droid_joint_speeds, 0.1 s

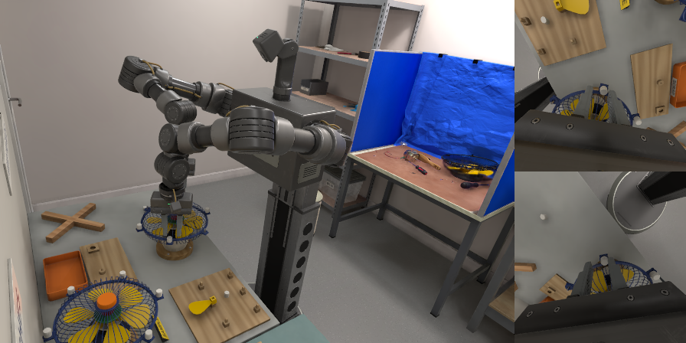R joints 109 17 -108 133 -69 6 150, 378 -128 161, 0 -1 -100, -81 59 0, 28. L joints 109 8 -114 97 -67 16 53, 514 76 161, -1 1 -100, 81 -59 -1, 28. Torso joints 779. Base. Camera 927 823 768, -63 -65 -42, -75 66 11

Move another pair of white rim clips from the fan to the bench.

[-0.13, -0.06, -0.06, -0.03, 0.00, -0.16, 0.02, 0.75, -0.12, -0.01, -0.03, -0.01, 0.07, -0.14, 0.00, 0.75, 0.000, 0.000, 0.000, 0.00]
